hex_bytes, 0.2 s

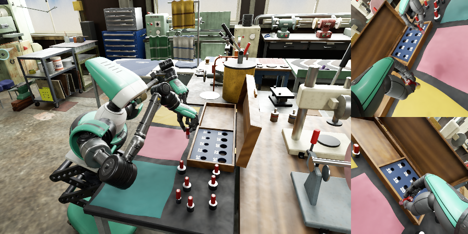R 35 498 816, 1 100 1, 99 -1 15, 5, tips 15 36 124, 23 54 125, 5 58 125, -10 43 56, -22 42 51. L -2 495 1038, -1 100 0, -66 -1 76, 5, tips 14 -34 124, 23 -52 125, 5 -57 125, -10 -43 56, -22 -42 51. Base. Camera 606, -2 47 88, 100 3 0

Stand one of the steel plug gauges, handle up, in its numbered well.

8EC96D8187FA7F8828FFF800800800800800800800800800800800800800800800800800800800800800FFF800800800800800800800800800800800800800800800800800800
